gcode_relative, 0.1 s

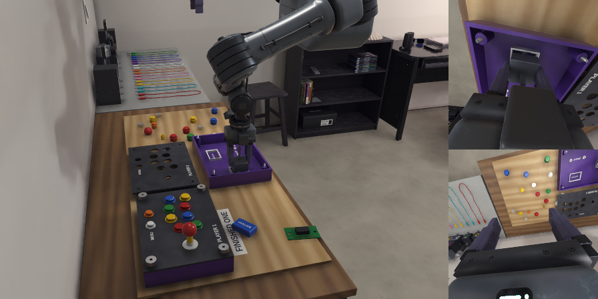R 305 -421 490, 0 0 -100, 0 100 0, 94. L 265 48 69, 0 0 -100, 100 -1 0, 50. Base. Camera 597 1168 720, -22 -86 -46, -97 25 0

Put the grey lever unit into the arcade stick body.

T2 G91 G1 X0.0 Y0.0 Z-3.0 A0.0 B0.0 C0.0 S43.5
